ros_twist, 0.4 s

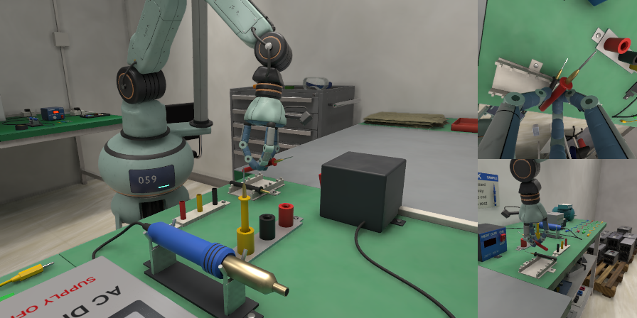R 448 204 80, 14 -21 -97, 44 -86 25, 6, tips 0 -18 146, 6 4 145, -7 4 145. Base. Camera 1110 -83 288, -91 33 -26, 35 94 -3

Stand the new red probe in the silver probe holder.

twist: {linear: {x: 0.082, y: -0.034, z: 0.032}, angular: {x: 0.47, y: -0.48, z: 0.11}}
gripper: {position: 0.000}
thumb: {thumb_x: 0.000, thumb_y: 0.000, thumb_z: 0.000}
index: {index_x: 0.003, index_y: -0.003, index_z: 0.000}
middle: {middle_x: 0.000, middle_y: -0.003, middle_z: 0.000}
cmd_vel: {linear: {x: 0.000, y: 0.000}, angular: {z: 0.000}}
